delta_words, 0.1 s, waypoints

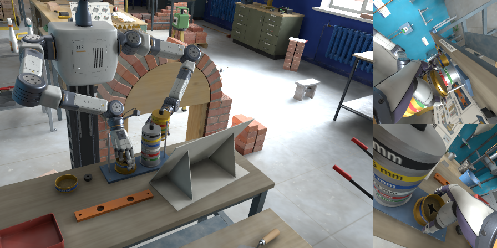R -181 802 1078, 0 100 0, 52 0 -85, 96, tips 15 -9 124, 24 102 125, 6 103 125, -10 40 66, -21 39 59. L -56 764 1255, 27 21 -94, 96 0 28, 75, tips 17 -3 124, 22 -93 125, 5 -93 125, -12 -92 122, -27 -91 108. Base. Camera 856, 5 49 87, 100 -10 0

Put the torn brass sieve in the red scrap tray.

R tipaway 0 close 8t500507500i500494500m500495500r500500500l500500500 L up 2 away 1 ccw 1 tipleft 1 close 15t495464495i499520500m499508499r500505500l501502501 B500500500
